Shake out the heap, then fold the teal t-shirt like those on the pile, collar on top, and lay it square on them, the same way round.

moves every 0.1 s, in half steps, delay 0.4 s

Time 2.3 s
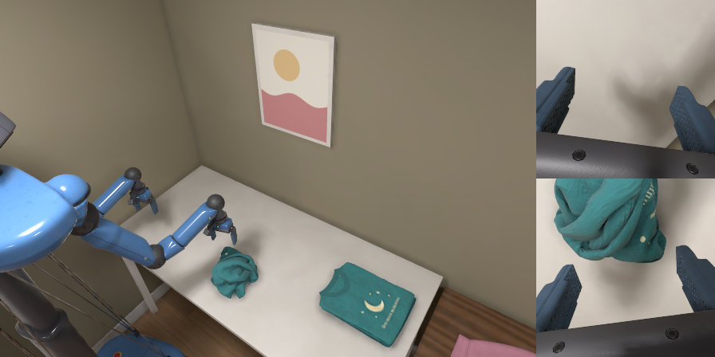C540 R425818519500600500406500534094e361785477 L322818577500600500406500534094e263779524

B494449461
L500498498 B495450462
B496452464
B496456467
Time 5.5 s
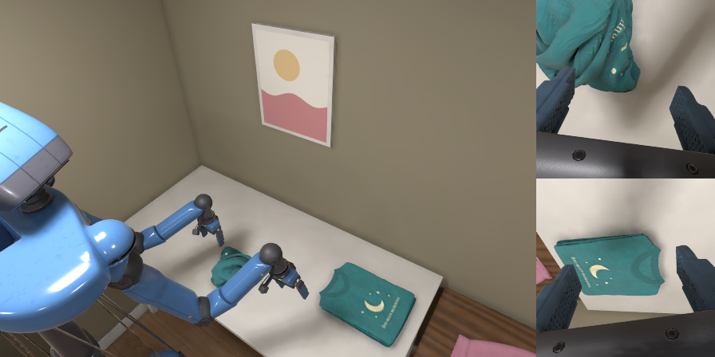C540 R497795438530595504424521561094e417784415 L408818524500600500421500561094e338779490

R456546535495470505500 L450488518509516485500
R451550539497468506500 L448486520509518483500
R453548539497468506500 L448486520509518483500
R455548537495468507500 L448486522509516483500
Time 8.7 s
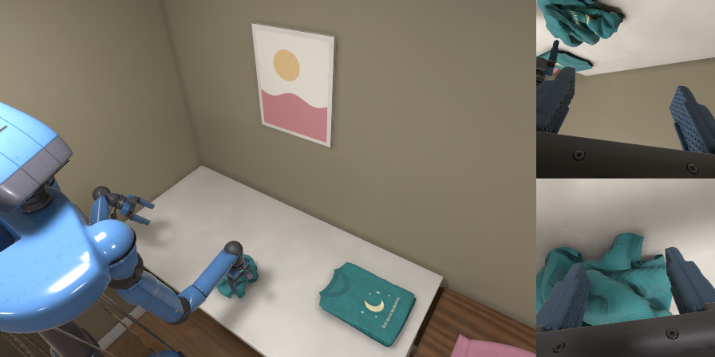C540 R438851486500600500439500421075e392791421 L336798550577564503497500600094e293793475

R493562505
R493564505
R495556505500500498500
R495542503
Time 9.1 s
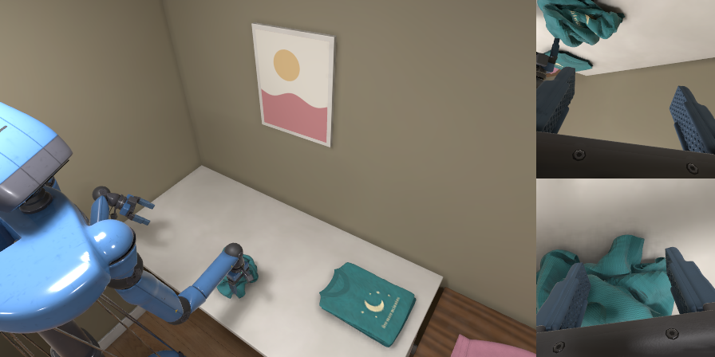C540 R437855486500600500439500421075e392791421 L336798550577564503496500600094e293793475

R496530501
R498522500
R500514500
R500508500
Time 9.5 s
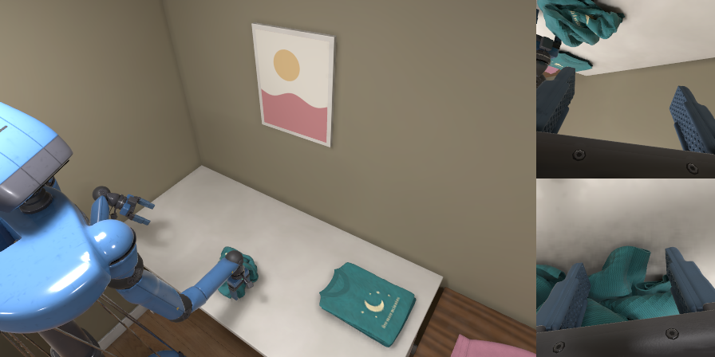C540 R436867487500600500439500421075e392790423 L336798550577564503496500600094e293793475

hold
R500506498
hold
hold
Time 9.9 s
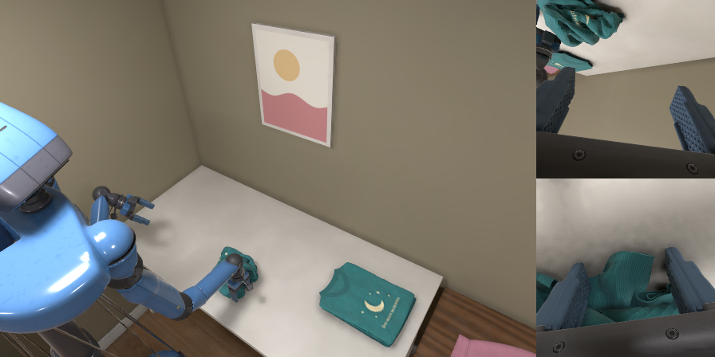C540 R436872488500600500439500421075e393790424 L336798550577564503496500600094e293793475

hold
hold
R500504498498500502460
R500502498498500502460
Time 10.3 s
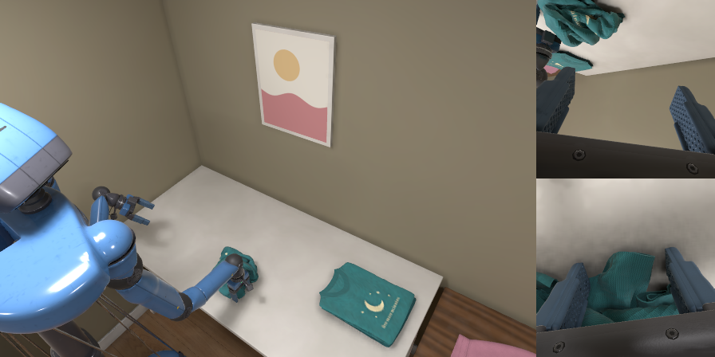C540 R436872488501600501439501421075e393790424 L336798550577564503496500600094e293793475

R500502498498500502460
hold
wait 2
R498504498500500500460
R498504498500500500490
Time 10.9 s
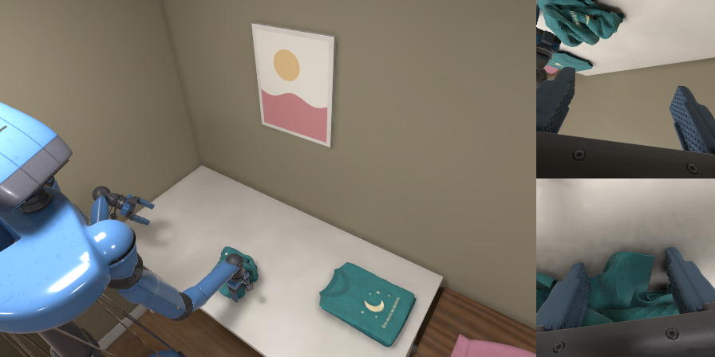C540 R436872488500600500439501421075e393790424 L336798550577564503496500600094e293793475

R498502498498500500490
R499502496498500502490
R498502498498500502490
R500502498498500500490
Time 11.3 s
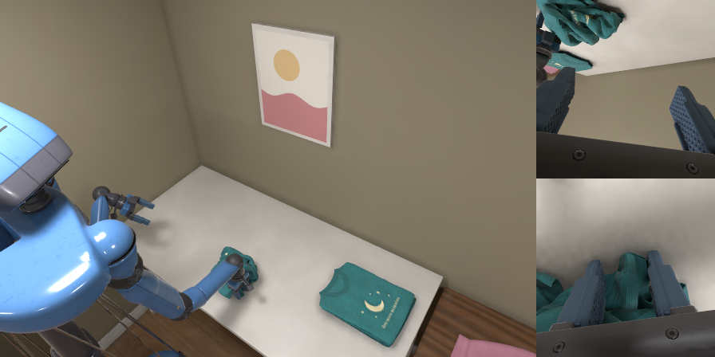C540 R436872488501600501439501421043e393790424 L336798550577564503496500600094e293793475

R498504498498500500490
R498504498500500500490
R498502498500500500490
R500502498500500502490
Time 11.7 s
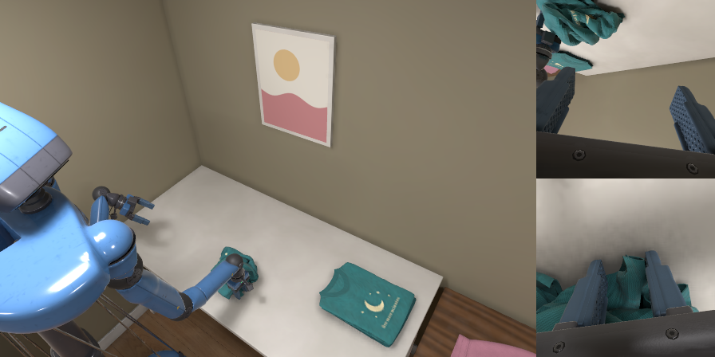C540 R436872488500600501439501421032e393790424 L336798550577564503496500600094e293793475

R500504498498500502490
R498504498498500500492
R498502498500500500490
R500502498500500500490
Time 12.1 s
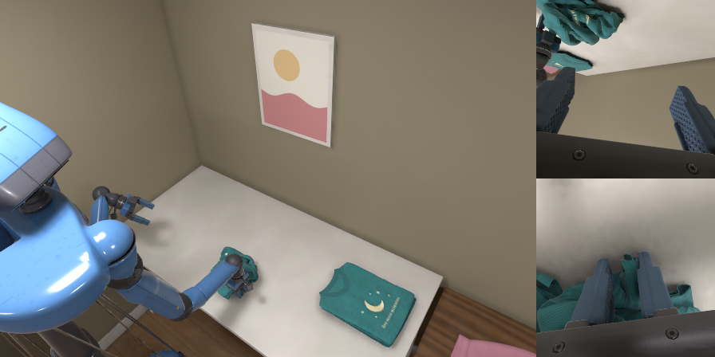C540 R436872488501600501439501421026e393790424 L336798550577564503496500600094e293793475

R500502500498500500490
hold
hold
R498502498500500502491
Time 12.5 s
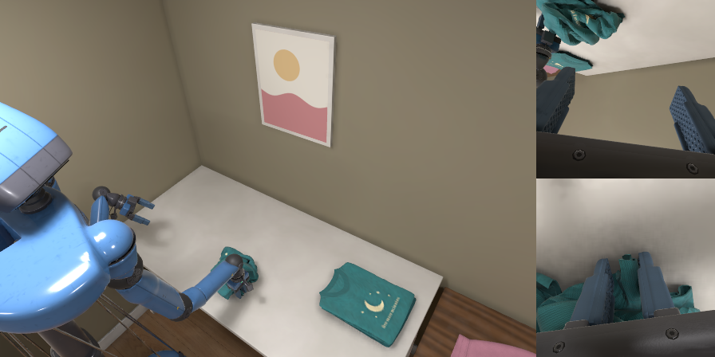C540 R436872487500600501439501421027e393790424 L336798550577564503496500600094e293793475

R499502496500500502495
R500502498500500500492
R500502498500500500491
R500502498498500500492
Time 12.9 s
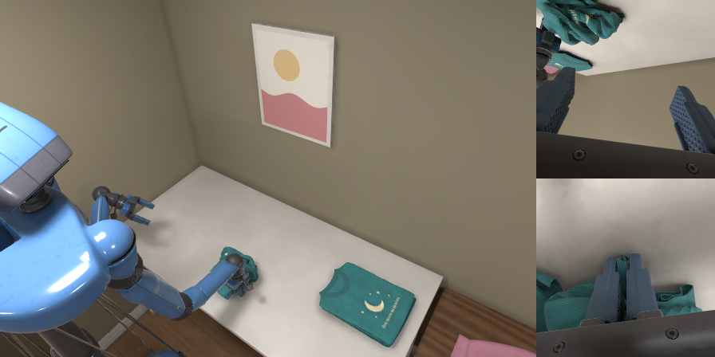C540 R436872488501600500439501421016e393790424 L336798550577564503496500600094e293793475

R500502498498500500495
hold
hold
hold
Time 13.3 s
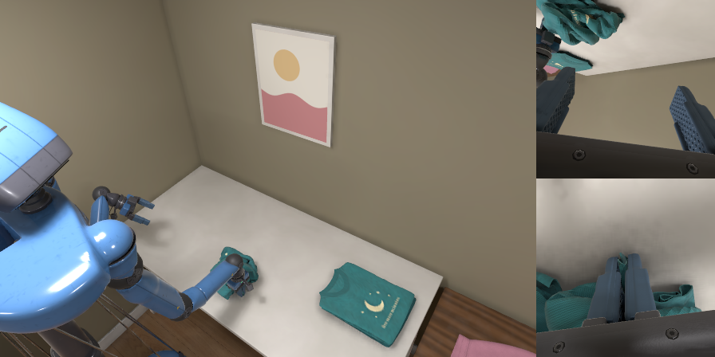C540 R436872488500600501439501421007e393790424 L336798550577564503496500600094e293793475

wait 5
R498486500500502500500
R498468502500504500500
R497440508502504498500
R496418512504506499500
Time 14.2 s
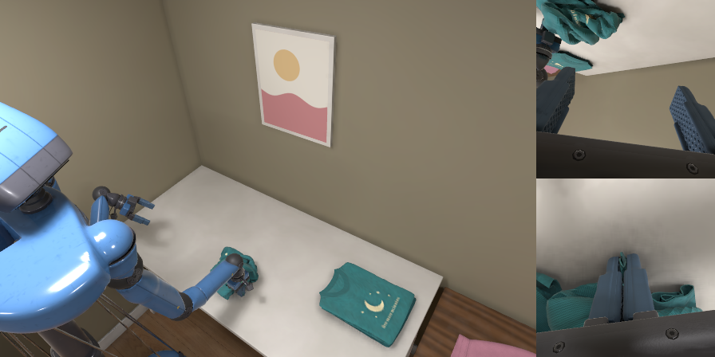C540 R436872488500600500439501421006e393790424 L336798550577564503496500600094e293793475

R495404515504508499500
R497400518504510499500
R498400522509514497500
R500400524512520498500
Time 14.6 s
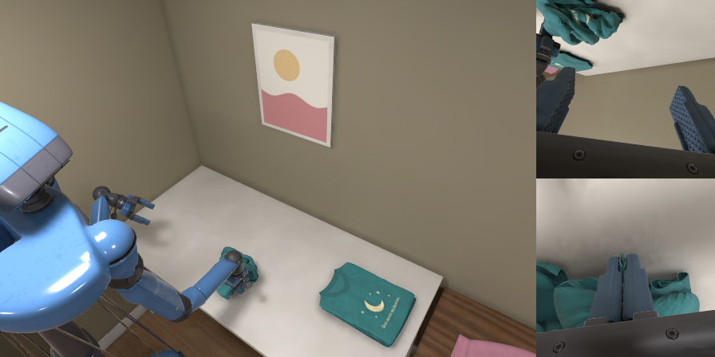C540 R435865488501600501437502423006e392790422 L336798550577564503496500600094e293793475

R501404529518524499500
R503406533520528499500
R504406535522530500500
R506408537523528498500
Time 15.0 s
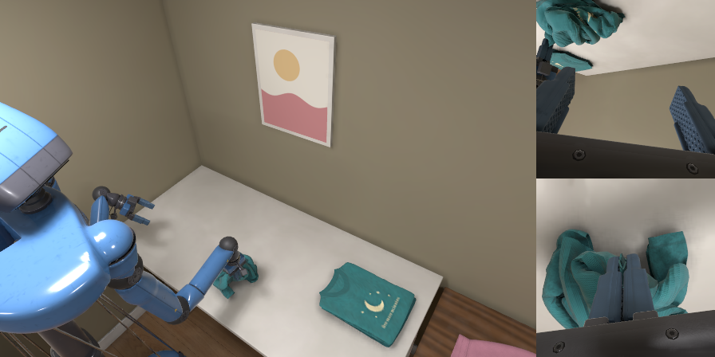C540 R435844492503600506431506428006e390791421 L336798550577564503496500600094e293793475

R510410540523528498500
R510410540522528500500
R512410540523528498500
R512410538523528498500
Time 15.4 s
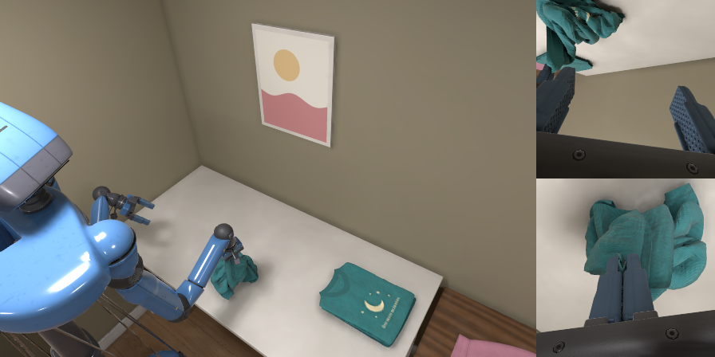C540 R435825498506598517420515443006e391790423 L336798550577564503496500600094e293793475

R512406538523530498500
R510404536525528498500
R511404532526526500500
R511402530526522502500
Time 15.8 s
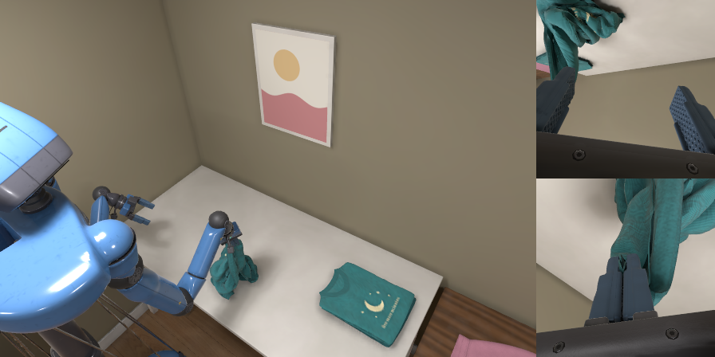C540 R437803508514593534409525467006e394788428 L336798550577564503496500600094e293793475

R511398532530516505500
R511396532532514505500
R511394532534514506500
R511394532534512506500
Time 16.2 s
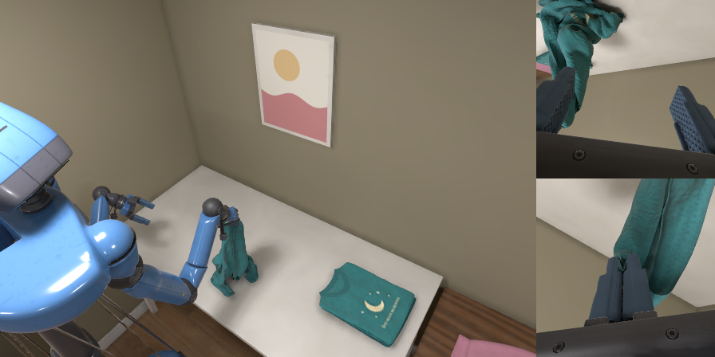C540 R439785515522587545405530489006e397785436 L336798550577564503496500600094e293793475

R513392531534512506500
R512390528534512506500
R512390526534512506500
R510390526534512506500
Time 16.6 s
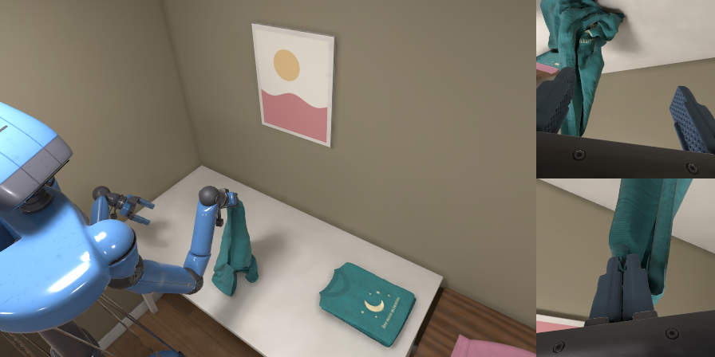C540 R442759523526574562404525510006e403779444 L336798550577564503496500600094e293793475

R509388522534512506500
R507388519534512506500
R504388515534512506500
R502388511532512505500
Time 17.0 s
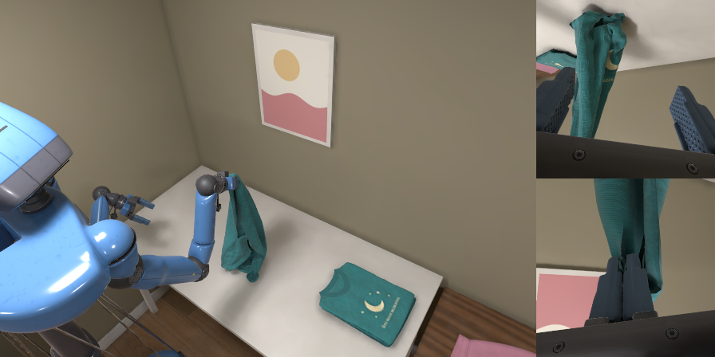C540 R444738528529560574404518522006e408772453 L336798550577564503496500600094e293793475

R501388508526510502500
R497390506519506497500
R497392504515504494500
R498392502513502494500
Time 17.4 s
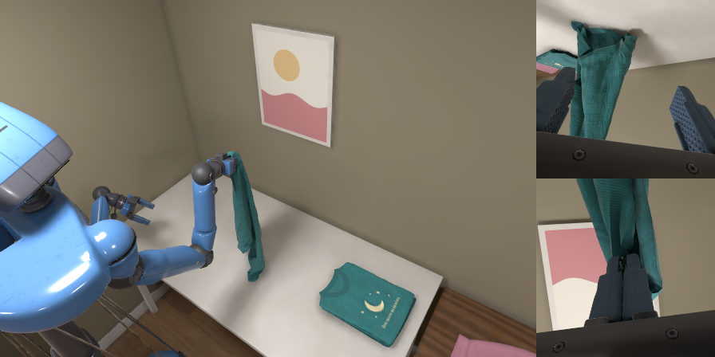C540 R446711534534540585406505535006e413763461 L336798550577564503496500600094e293793475

R496392501513502494500
R496390501513502494500
R498390502513502494500
R498390502513502494500
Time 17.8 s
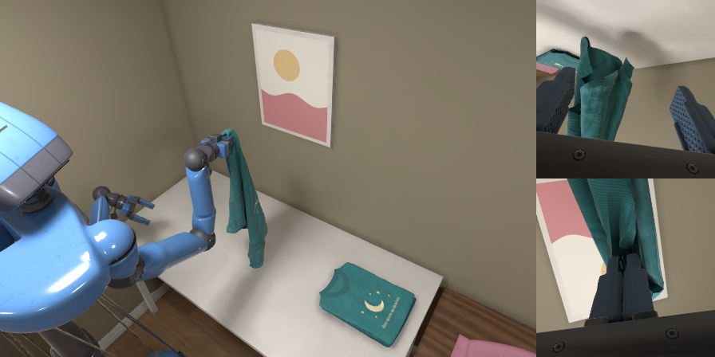C540 R446687535539526588408500540006e416750470 L336798550577564503496500600094e293793475

R498390502515502494500
R498392502515504494500
R498398500513504494500
R498406500511502494500
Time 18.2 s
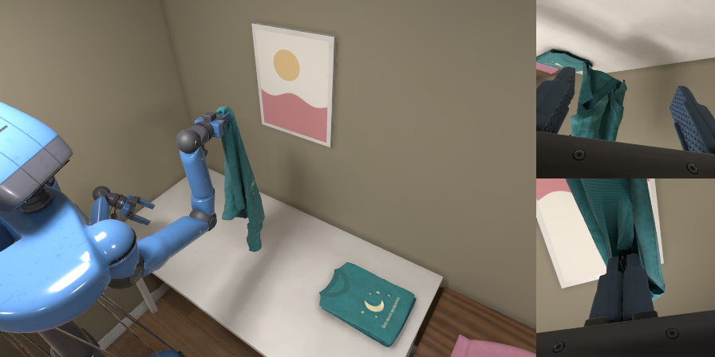C540 R446663536541516590409500541006e419733477 L336798550577564503496500600094e293793475

R498428500509502495500
R498454500
R500478498504500499500
R500492498
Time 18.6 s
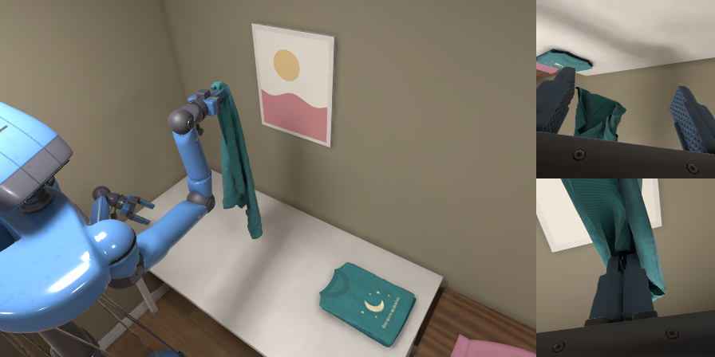C540 R445640536543505590410500543006e419716482 L336798550577564503496500600094e293793475

hold
hold
hold
hold
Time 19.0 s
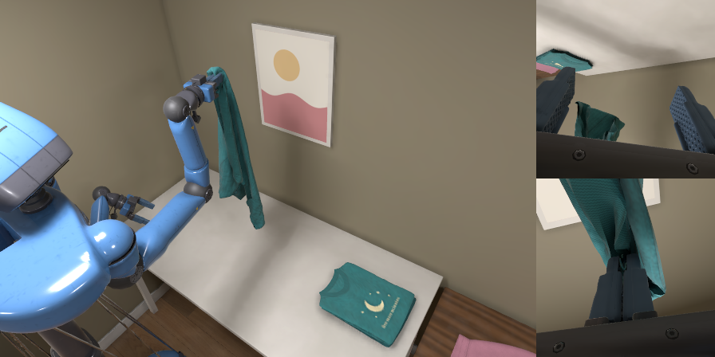C540 R445628536544501590410500544006e419708483 L336798550577564503496500600094e293793475

hold
hold
hold
hold
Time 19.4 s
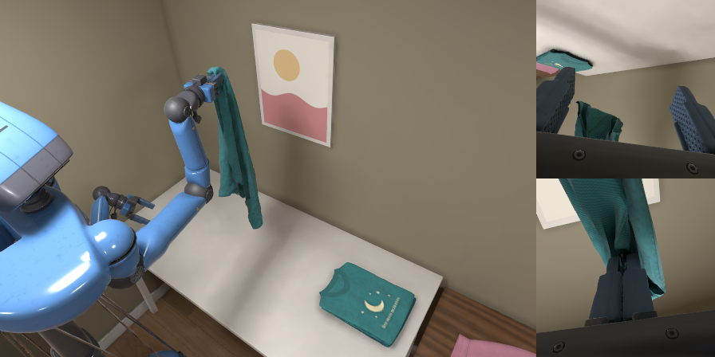C540 R445629536544500590410500544006e419708483 L336798550577564503496500600094e293793475

hold
hold
hold
hold
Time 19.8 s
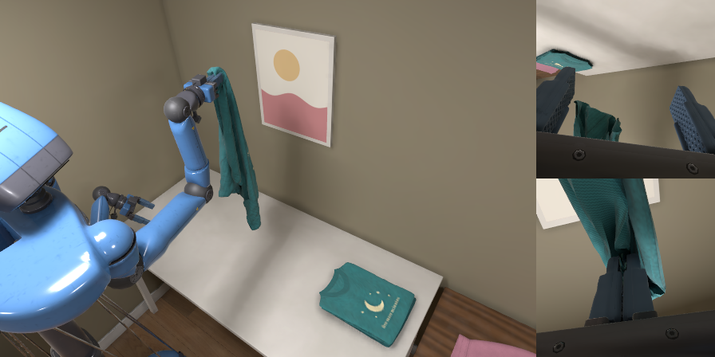C540 R445629536544500590410500544006e419708483 L336798550577564503496500600094e293793475

hold
hold
hold
hold
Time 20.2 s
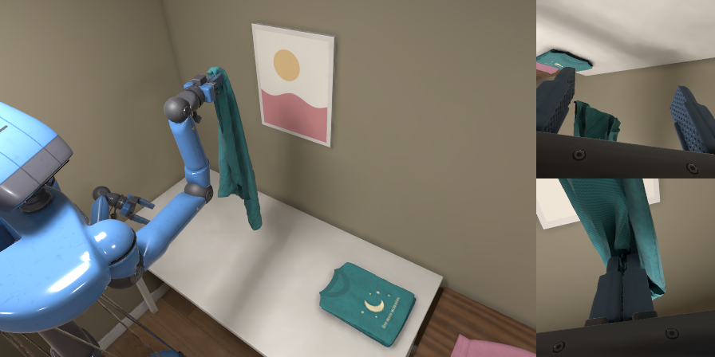C540 R445629536544500590410500544006e419708483 L336798550577564503496500600094e293793475

hold
hold
hold
hold
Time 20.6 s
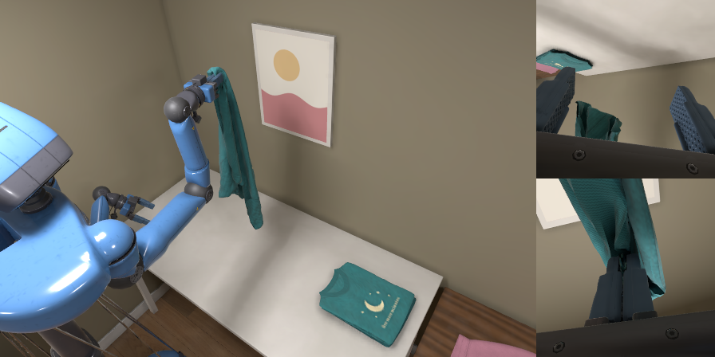C540 R445629536544500590410500544006e419708483 L336798550577564503496500600094e293793475

hold
hold
hold
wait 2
L506502499501500496500
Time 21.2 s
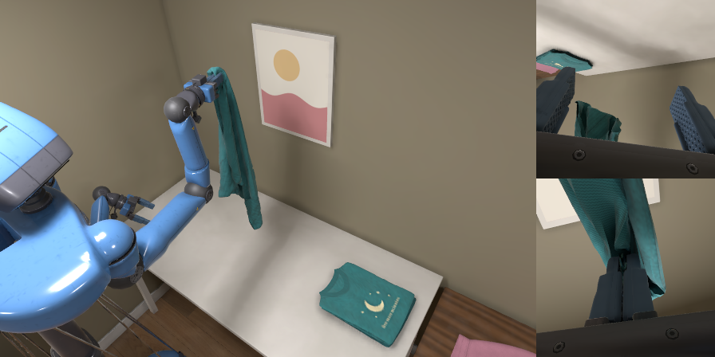C540 R445629536544500590410500544006e419708483 L336798550577564503496500600094e293793475

L513508496500500490500
L521514493501502482500
L529518495500502476500
L534522493501500472500
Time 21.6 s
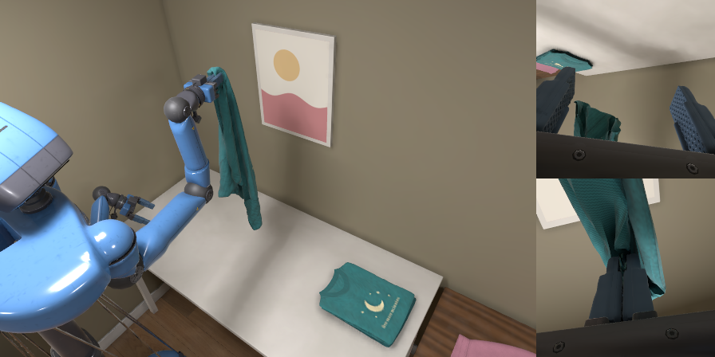C540 R445629536544500590410500544006e419708483 L336798550577564503496500600094e293793475

L536522492501500470500
L538522492501502470500
L536522492501504470500
L534522493501502470500
